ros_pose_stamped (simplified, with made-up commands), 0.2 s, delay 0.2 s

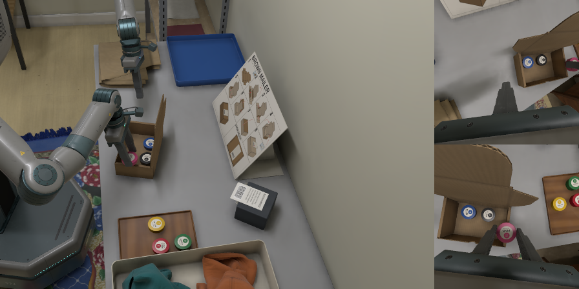R 550 -100 889, 23 0 -97, 1 -100 0, 54. L 523 194 911, 17 -26 -95, -2 -97 26, 0. Base. Camera 837 -1083 2092, 0 67 -74, 99 9 9
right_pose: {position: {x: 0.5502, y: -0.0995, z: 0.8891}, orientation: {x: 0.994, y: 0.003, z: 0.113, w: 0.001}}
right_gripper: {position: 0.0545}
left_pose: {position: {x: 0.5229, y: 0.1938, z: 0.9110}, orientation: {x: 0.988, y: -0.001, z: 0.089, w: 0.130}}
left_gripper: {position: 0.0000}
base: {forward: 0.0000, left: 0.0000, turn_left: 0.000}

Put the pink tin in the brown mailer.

right_pose: {position: {x: 0.5397, y: 0.0160, z: 0.8756}, orientation: {x: 0.994, y: 0.004, z: 0.113, w: 0.000}}
right_gripper: {position: 0.0494}
left_pose: {position: {x: 0.5227, y: 0.1943, z: 0.9108}, orientation: {x: 0.988, y: -0.001, z: 0.089, w: 0.130}}
base: {forward: 0.0000, left: 0.0001, turn_left: 0.000}
